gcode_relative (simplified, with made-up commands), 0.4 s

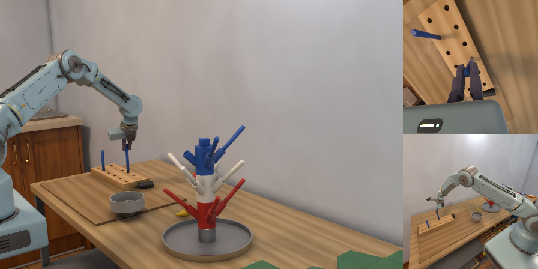R 658 375 145, 11 41 -91, 97 -25 0, 10. Base. Camera -105 -1153 521, 58 79 -20, 80 -60 -3

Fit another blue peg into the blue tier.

G91 G1 X-3.0 Y-54.7 Z71.7 A0.0 B0.0 C0.0 S0.4
